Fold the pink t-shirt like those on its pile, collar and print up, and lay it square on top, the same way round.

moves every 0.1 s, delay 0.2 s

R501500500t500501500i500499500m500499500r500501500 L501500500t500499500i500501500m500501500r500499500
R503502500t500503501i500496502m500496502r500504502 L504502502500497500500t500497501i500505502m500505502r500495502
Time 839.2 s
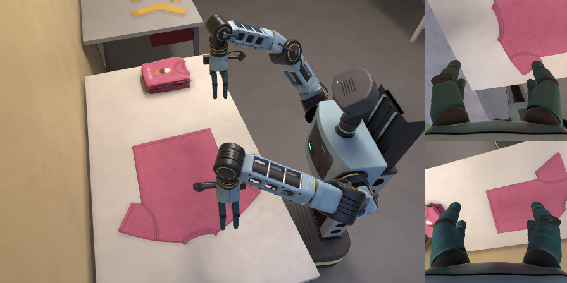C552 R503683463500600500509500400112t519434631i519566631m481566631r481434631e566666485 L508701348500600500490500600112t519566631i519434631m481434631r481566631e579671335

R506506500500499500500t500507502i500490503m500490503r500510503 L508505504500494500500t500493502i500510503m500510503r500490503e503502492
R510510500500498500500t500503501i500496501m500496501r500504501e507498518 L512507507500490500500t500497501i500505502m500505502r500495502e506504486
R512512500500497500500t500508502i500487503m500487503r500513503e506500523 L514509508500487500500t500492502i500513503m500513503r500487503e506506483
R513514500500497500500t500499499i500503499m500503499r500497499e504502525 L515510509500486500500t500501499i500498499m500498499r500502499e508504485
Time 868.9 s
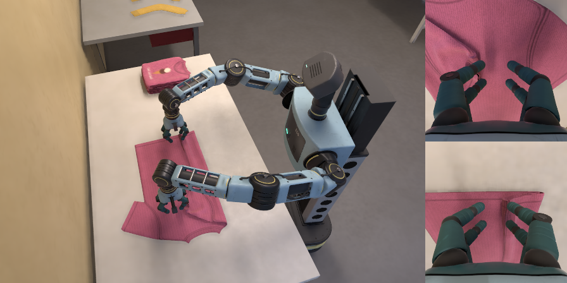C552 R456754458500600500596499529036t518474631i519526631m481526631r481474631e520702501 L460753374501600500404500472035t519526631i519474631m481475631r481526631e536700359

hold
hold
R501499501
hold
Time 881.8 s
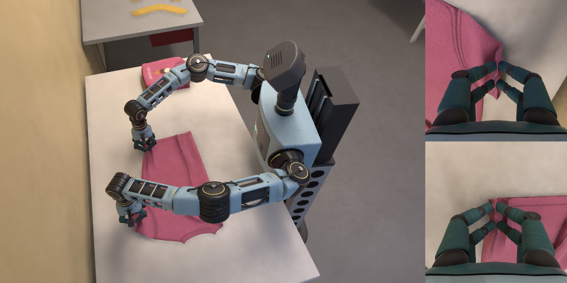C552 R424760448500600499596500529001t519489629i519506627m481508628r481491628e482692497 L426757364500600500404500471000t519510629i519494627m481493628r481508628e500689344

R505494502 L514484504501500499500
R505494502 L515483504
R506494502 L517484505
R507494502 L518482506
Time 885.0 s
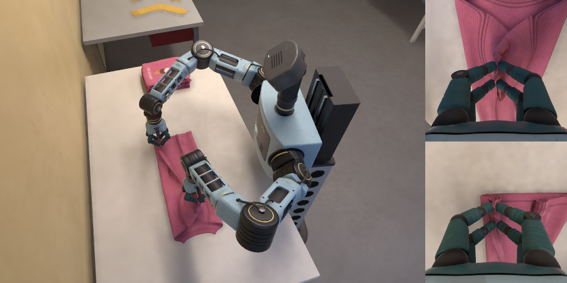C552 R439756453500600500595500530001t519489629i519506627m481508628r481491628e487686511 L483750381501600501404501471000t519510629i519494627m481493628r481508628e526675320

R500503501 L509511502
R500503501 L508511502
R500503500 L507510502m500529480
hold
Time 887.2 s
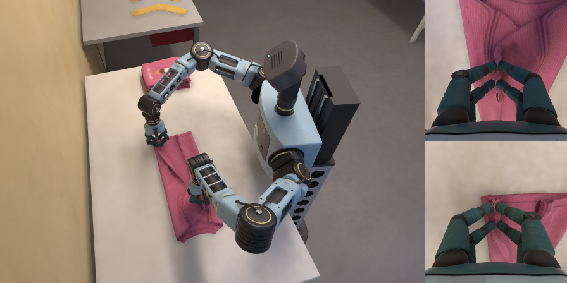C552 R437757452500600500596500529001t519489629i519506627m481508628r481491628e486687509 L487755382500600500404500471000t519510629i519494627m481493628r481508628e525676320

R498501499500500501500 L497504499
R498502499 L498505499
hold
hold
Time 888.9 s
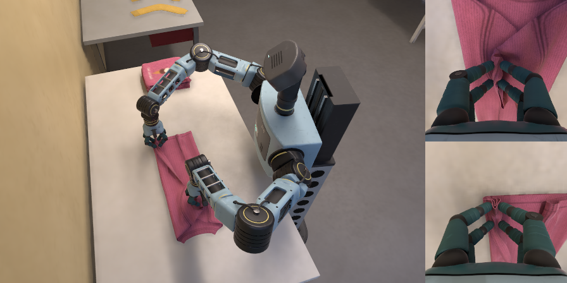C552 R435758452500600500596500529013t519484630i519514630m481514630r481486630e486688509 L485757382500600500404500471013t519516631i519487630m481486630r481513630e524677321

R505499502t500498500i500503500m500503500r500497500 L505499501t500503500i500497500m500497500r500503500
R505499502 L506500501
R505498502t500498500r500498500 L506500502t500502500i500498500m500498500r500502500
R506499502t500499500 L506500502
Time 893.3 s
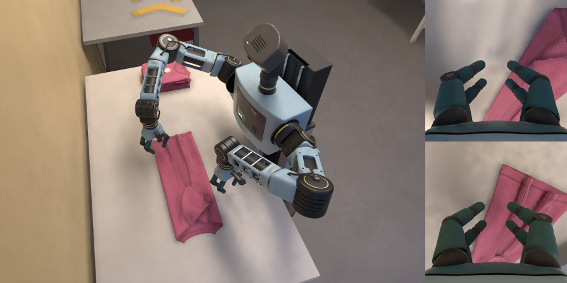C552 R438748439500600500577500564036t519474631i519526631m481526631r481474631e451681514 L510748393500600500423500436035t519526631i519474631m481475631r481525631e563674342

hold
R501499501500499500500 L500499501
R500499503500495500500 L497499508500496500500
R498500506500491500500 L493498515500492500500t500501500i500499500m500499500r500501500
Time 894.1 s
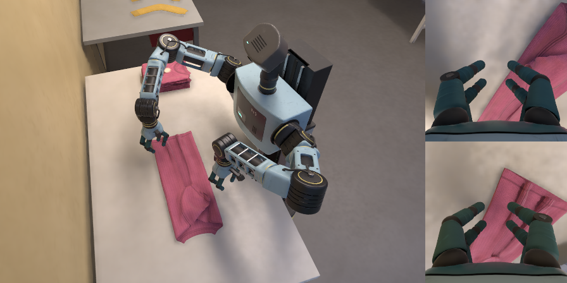C552 R437748441500600500571500570036t519474631i519526631m481526631r481474631e451682515 L508748398500600500428500431036t519526631i519474631m481474631r481526631e558672344

R498500510500482500500 L485497530501485501500
R498500510500482500500t500499500 L484497531501484501500t500501500i500499500m500499500r500501500
R498500510500481500500 L483498532501483500500e470488526
R498500510500481500500 L482498533500483500500
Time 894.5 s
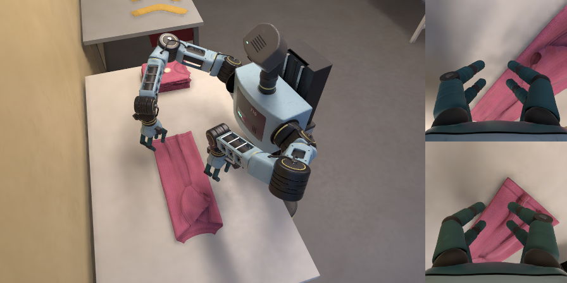C552 R436749444500600500555500584037t519474631i519527631m481527631r481473631e451683518 L502747407500600499441499419037t519527631i519474631m481473631r481527631e547667351

R498500509499481500500 L482498534500483501500
R499500509499481500500t500499500i500501500m500501500r500499500 L481498535501483501500
R500500508500482501500 L482499535501483501500
R500501507500483501500 L481500535501483501500
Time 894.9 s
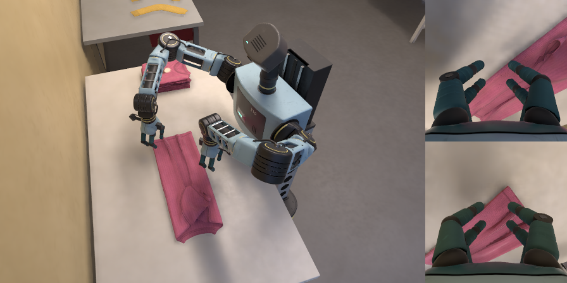C552 R435749448500600500534500594038t519473631i519527631m481527631r481473631e451684522 L496746419501600499458499409038t519527631i519473631m481473631r481527631e536663361

R500501506500484500500 L481500534501483501500
R500501506500484500500 L481500534501483501500
R501501505500485500500 L481501533500484501500
R502502505500486500500 L481502533500485501500
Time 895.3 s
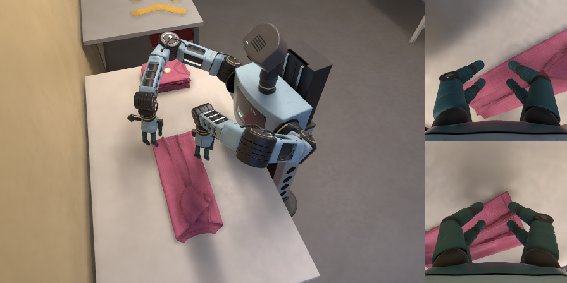C552 R434749450500600500513500599039t519472631i519528631m481528631r481472631e452685525 L489746431500600499478500402038t519527631i519473631m481473631r481527631e527661372

R503502504500487500500 L482504532501485501500
R503503504500488500500e501499502 L482505531501486501500
R503503503500489500500 L483506529501487501500
R504503503500490500500 L485506526500488501500
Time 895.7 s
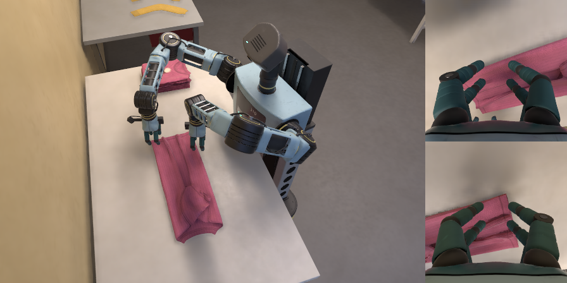C552 R434750452500600500495500600039t519472631i519528631m481528631r481472631e452686526 L482747443501600499497499400038t519527631i519473631m481473631r481527631e520662384

R503502502500493500500 L490505517500492501500e489512514
Le491514500
R502500500500498501500 L498501504501497501500t500501500i500499500m500499500r500501500e491516493
R503501500500497501500 L495503509501495501500
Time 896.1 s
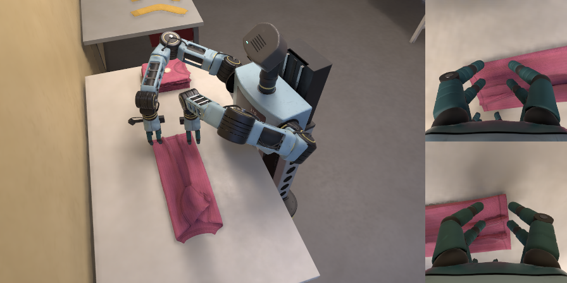C552 R435751453500600500483501599039t519472631i519528631m481528631r481472631e452686527 L476749453501600499512499401038t519527631i519473631m481473631r481527631e515665394

R504503501500494500500 L491506517501492500500
R504504502500493500500 L488507521500491500500
R504504502500494500500 L488508521500491500500
R504503501500495500500 L489507518500492501500
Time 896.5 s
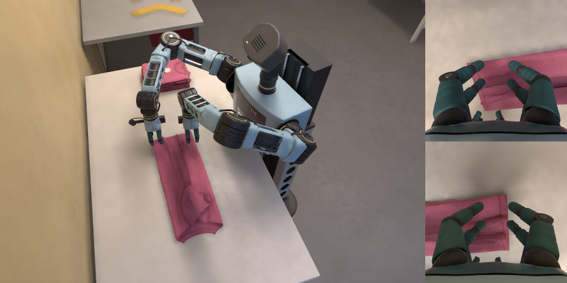C552 R436752453500600500479500598039t519472631i519528631m481528631r481472631e452686528 L474750456500600500518500402040t519528631i519472631m481472631r481528631e512670395

R504502500500496500500 L491506515500493501500
R503501499500497500500 L495503510
hold
L501500501
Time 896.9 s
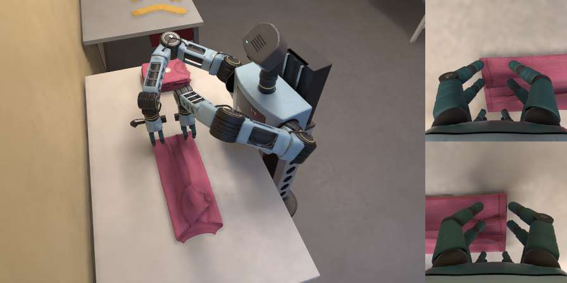C552 R436753454500600500472501596039t519472631i519528631m481528631r481472631e452687528 L470753463501600499528499404040t519528631i519472631m481472631r481528631e510674402

R502499500
hold
hold
hold
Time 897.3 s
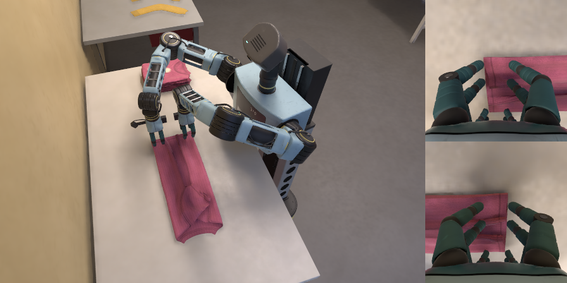C552 R437754454500600500471501596039t519472631i519528631m481528631r481472631e452687528 L469754464500600499529499404040t519528631i519472631m481472631r481528631e509674404

hold
R501499499 L502499499
hold
R502499499
R502499499
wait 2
R501503500 L500503499
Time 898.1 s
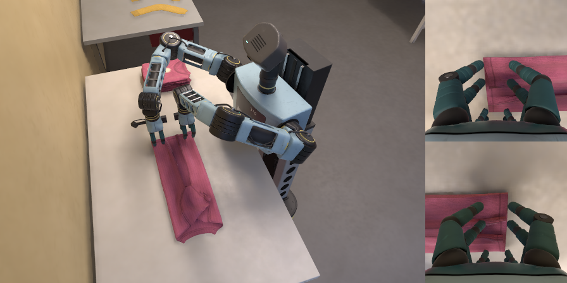C552 R437754454500600499471501596039t519472631i519528631m481528631r481472631e452687528 L469753464500600500529499404040t519528631i519472631m481472631r481528631e510674404

R501506500 L500507498
R501510500501500500500 L499510498501500500500
R502511499 L498511498
R502511499 L498511498
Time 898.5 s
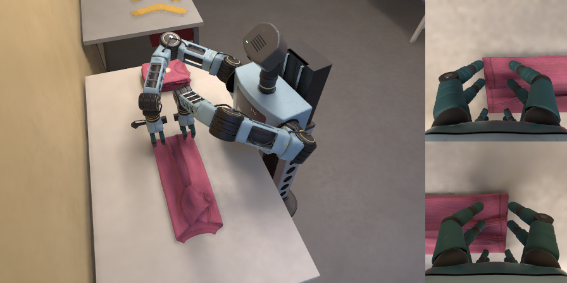C552 R437755454500600500471500596039t519472631i519528631m481528631r481472631e452688528 L469755463500600500529499404040t519528631i519472631m481472631r481528631e509675404

R502510499 L499510498
L500506499
hold
hold
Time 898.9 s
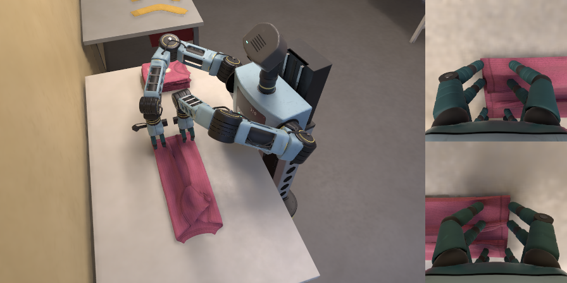C552 R437758454500600500471500596039t519472631i519528631m481528631r481472631e452689527 L468759463500600500529500404040t519528631i519472631m481472631r481528631e508677404

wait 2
R501500500 L501500499
R501502500 L501501499
R501503500 L501503499
R501503500 L501503500
R501503500 L501503500
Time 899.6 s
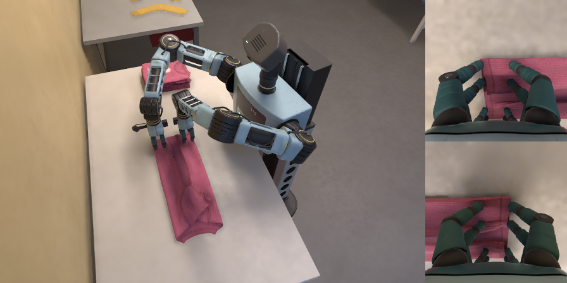C552 R437759454500600500471500596039t519472631i519528631m481528631r481472631e452689527 L468759463500600500529500404040t519528631i519472631m481472631r481528631e508677404

R501503500 L501503500
L501503500
L501503500
hold
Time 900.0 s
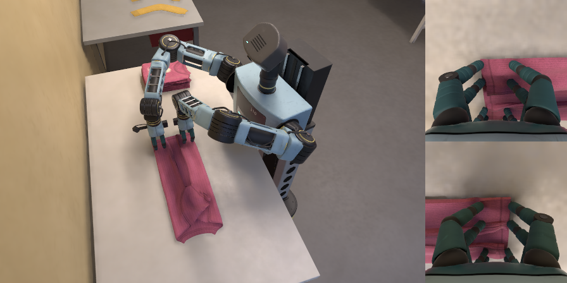C552 R437760454500600500471500596039t519472631i519528631m481528631r481472631e451690527 L468760463500600500529500404040t519528631i519472631m481472631r481528631e508678404

R501502500i500501500r500499500
Lt500500499
hold
R501502500
Rt500501499i500499500r500500501 Li500501500m500501500r500499501
R501502499t500503499i500496499m500496499r500504499 L501502499t500497500i500506499m500506499r500495499
Rt500507499i500489498m500490498r500510498 L501502498t500491499i500515496m500515496r500486497
R502502498t500513497i500480494m500480494r500520494 L501502498t500483496i500526491m500526491r500474491
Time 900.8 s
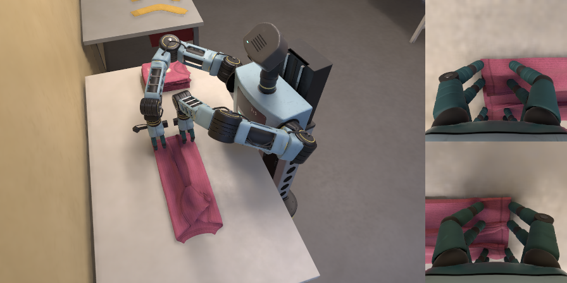C552 R437761454500600500471500596039t519473631i519528631m481528631r481472631e451690527 L468761463500600500529500404040t519528630i519472631m481472631r481528631e508678404

R502502498t500519494i500472489m500471489r500529489 L502502498t500479492i500531486m500531486r500468486
R502501498t500518493i500475489m500475489r500526489 L502501498t500484494i500523490m500523490r500476490
R502501498t500510498i500488496m500488496r500513496 L502501498t500494499i500507498m500511496r500488496
R502501497t500505500i500496500m500494499r500507499 L502501497t500495500i500504500m500509498r500490498
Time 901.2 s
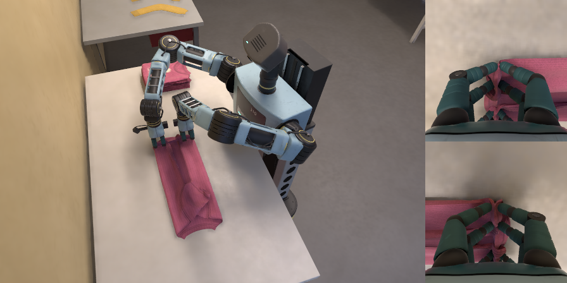C552 R437761453500600500471500596004t519487627i519507625m481509626r481490626e451690527 L468761462500600500529500404001t519512626i519495624m481491626r481510626e508678404

Rt500502501i500499501m500498501r500503500 L502502497t500504503i500491505m500497503r500503503
R502502497i500498501r500503500 L502502497i500494504
R502502497t500500501i500500501m500500501r500501501 L502503497t500502502i500499503m500501501r500500501
R501502497t500502500i500497500m500496500r500504500 L502503497t500498500i500506499m500506498r500496499
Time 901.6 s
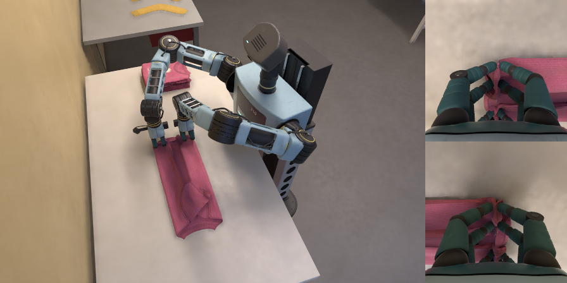C552 R438761453500600500471500596005t519488628i519509627m481510627r481490628e451690526 L468761462500600500529500404005t519513629i519492627m481489629r481510628e508677403

R501502497 L502503496i500507498m500507498r500495499
R501503497t500506498i500490496m500489496r500509496 Lt500494498i500512495m500514495r500489496
R502503497t500507498i500489496r500510496 L502502496t500494498m500514494r500489496
R502502497t500512495i500481490m500480490r500519490 Lt500488495i500519489m500522488r500480490
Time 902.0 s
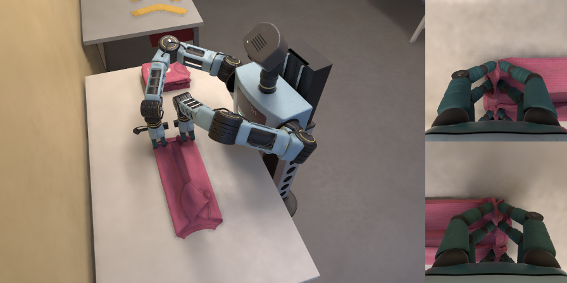C552 R438761452500600500471500596005t519489629i519510628m481510629r481491629e451690525 L468761461500600500529500404002t519512629i519493629m481489629r481509628e508677402

R502502497t500514494i500479489m500478489r500521489 L502503496t500487494i500521488m500523487r500479489
R502503497t500519490i500472482m500472482r500528482 L502503496t500482491i500528482m500531481r500472483
R502503497t500520489i500470481m500470481r500529481 Lt500481490i500529480m500532479r500471481
R502502496m500470480r500530480 L502503496i500529479r500470480
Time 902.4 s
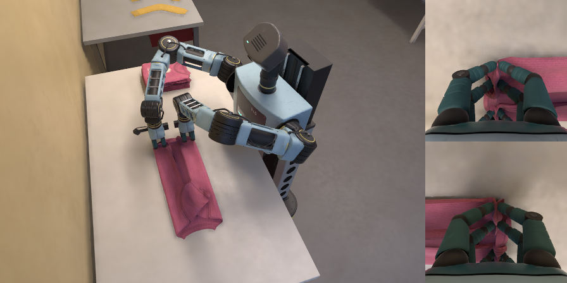C552 R438761451500600500471500596002t519491629i519509628m481509628r481491629e451690524 L468761460500600500529500404001t519511628i519494628m481490629r481508628e508677401

Lm500532478
L502502497
R501503498
L502503498
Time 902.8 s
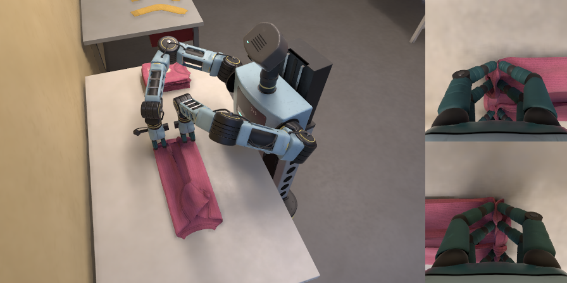C552 R438761450500600500471500596002t519491629i519509628m481509628r481491628e450690523 L469761459500600500529500404001t519511628i519494628m481490629r481508628e508677401

R501502499
hold
L501503499
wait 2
R502498497 L502498497
R503494494 L503494495
R503489492 L503490493
R504486491 L504486492
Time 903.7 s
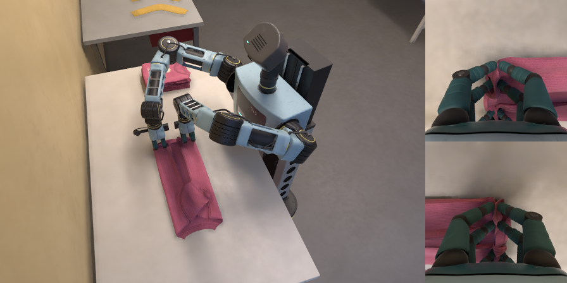C552 R438761450500600500471500596002t519491629i519509628m481509628r481491629e450690523 L469761459500600500529500404001t519511628i519494628m481490629r481508628e509676400

R504484491 L504484491
R505483491 L505483490
R504482490 L504482489
R504482488 L505482488
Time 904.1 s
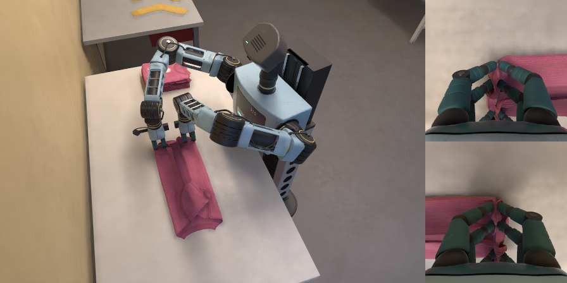C552 R439758447500600500471500596002t519491629i519509628m481509628r481491629e450688521 L469758457500600501529500404001t519511628i519494628m481490629r481508628e510674397

R505482487 L505482488
R505481486 L505481487
R506480485 L505481486
R506480485 L506480485
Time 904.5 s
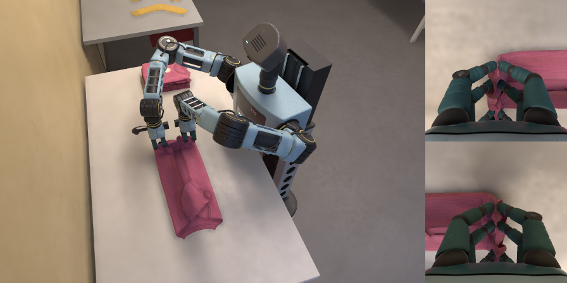C552 R440752444500600500471500596002t519491629i519509628m481509628r481491629e450686518 L471752453500600501529501404001t519511628i519494628m481490629r481508628e513670393

R506480484 L506480483
R507480483 L506480483
R507479482 L507480482
R507479481 L507479481
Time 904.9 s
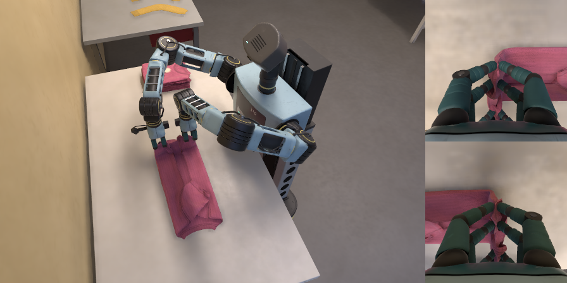C552 R442744438500600500471500596002t519491629i519509628m481509628r481491629e451683513 L472744447500600501529501404001t519511628i519494628m481490629r481508628e516666388

R507479480 L507479480
R507480479 L507480480
R508481479 L507481480
R507482480 L507482479
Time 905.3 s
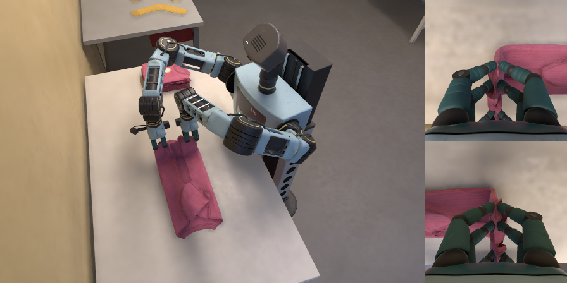C552 R444738432500600501471500596002t519491629i519509628m481509628r481491629e451680507 L474738442500600501529501404001t519511628i519494628m481490629r481508628e520663382

R507483480 L508483479
R507484480e507491480 L508484480
R507485480 L507485480
R508486481 L507486481
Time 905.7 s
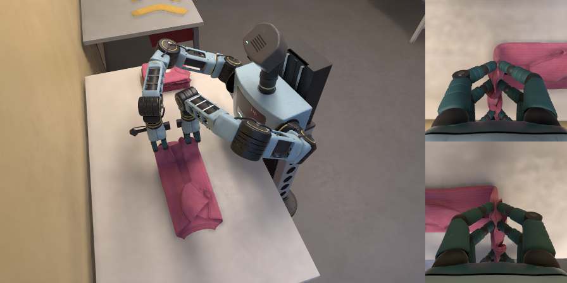C552 R446730424500600501471500596002t519491629i519509628m481509628r481491629e453678500 L476730433500600501529501404001t519511628i519494628m481490629r481508628e526661376

R507487481 L506487481
R507488482 L507488482
R506489483 L506489483
R506489483 L506490483
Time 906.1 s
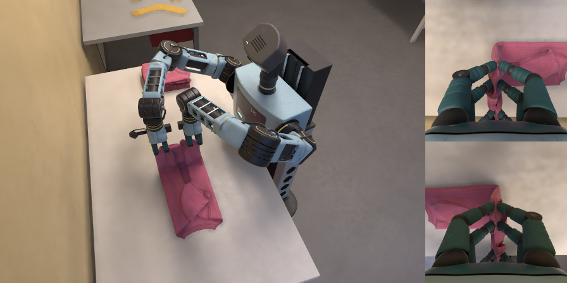C552 R448725417500600501471499596002t519491629i519509628m481509628r481491629e455675493 L479725426500600501529501404001t519511628i519494628m481490629r481508628e530660371

R506490484 L506490484
R506492485 L506491485
R506493486 L506492486
R505494488 L505494488
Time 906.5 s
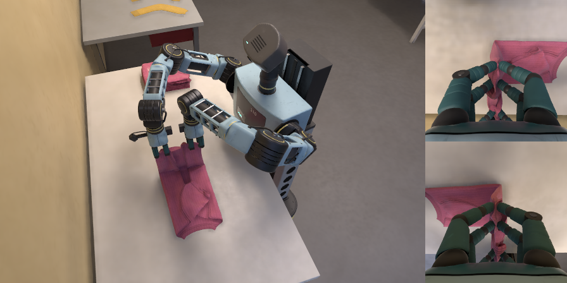C552 R450721411500600501471499596002t519491629i519509628m481509628r481491629e458674486 L480722420500600501529501404001t519511628i519494628m481490629r481508628e535659366

R504496492 L503496492
hold
R501499500
hold
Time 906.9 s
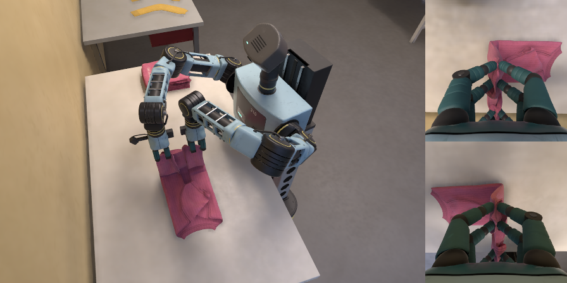C552 R452720407500600501471499596002t519491629i519509628m481509628r481491629e460674482 L482720416500600501529501404001t519511628i519494628m481490629r481508628e538659363

hold
hold
hold
hold
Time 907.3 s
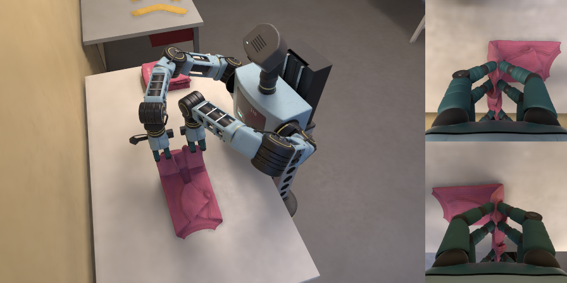C552 R452719406500600500471500596002t519491629i519509628m481509628r481491629e460674482 L482719415500600500529500404001t519511628i519494628m481490629r481508628e538659363

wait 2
R500500502 L500499502
R500499504 L500499504 B500502501
R499499506 L499500506 B501503502
R499499508 L499500507 B502505503
R497500511500501501500 L498500509500501500500 B502506503
R496500513 L497500512 B502508504
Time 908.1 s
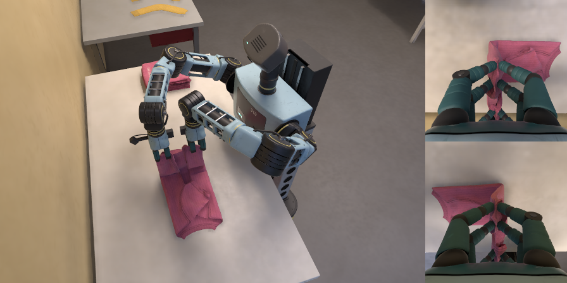C552 R452719406500600500471500596002t519491629i519509628m481509628r481491629e460673482 L482719416500600500529500404001t519511628i519494628m481490629r481508628e538659363

R496499516500501500500 L497499515 B502509505
R496499518500502500500 L497499517500501500500 B503511506
R495499520 L496499518500502500500 B503512507
R494500522500502500500 L495500519 B503513508
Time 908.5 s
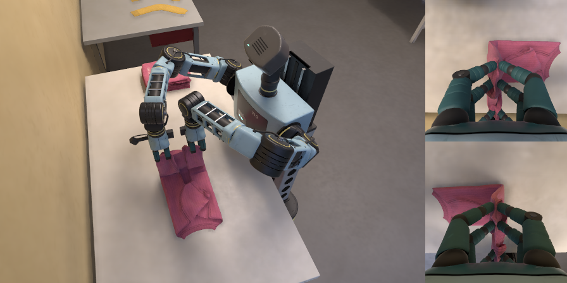C552 R452719406499600500470500596002t519491629i519509628m481509628r481491629e458673482 L482719415501600500530500404001t519511628i519494628m481490629r481508628e537659363

R494499523 L494500521500502501500 B504514508
R494499525500502500500 L494500523500502501500 B504515508
R493499526501502500500 L493500524500502501500 B504515508
R493500527501502500500 L494500525500502500500 B504516509
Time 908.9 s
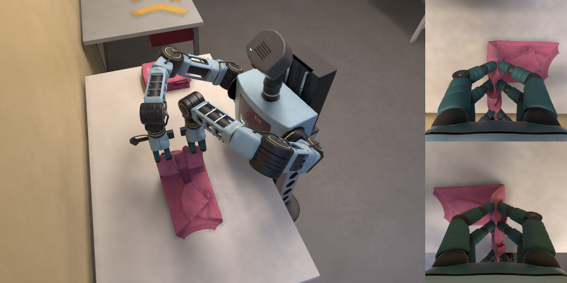C552 R452719405500600500470500596002t519491629i519509628m481509628r481491629e457673481 L482719415501600500530500405001t519511628i519494628m481490629r481508628e537658361

R493499528501502500500 L494499526500502500500 B504516509
R492500527500502500500e497500525 L494499525500502500500 B504516509
R493499527500502500500 L494499525500502501500 B504516509
R493499527500502500500 L493500525500502501500 B504516509
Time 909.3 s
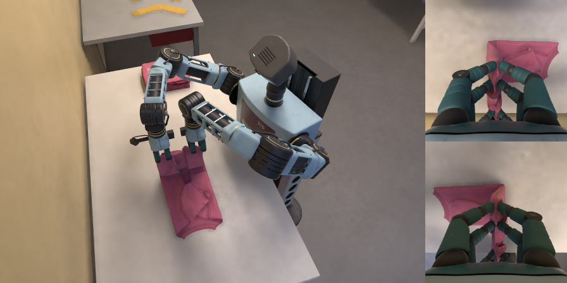C552 R452719405499600500470500595002t519491629i519509628m481509628r481491629e456674481 L482719414501600500530499405001t519511628i519494628m481490629r481508628e536658361

R493499526501502500500 L494500524501503501500 B504515508
R493500525501502500500 L494500523 B504515508
R493500525501502499500 L494500522501502500500 B504514508
R494499523500502500500 L495500520500502500500 B504513508
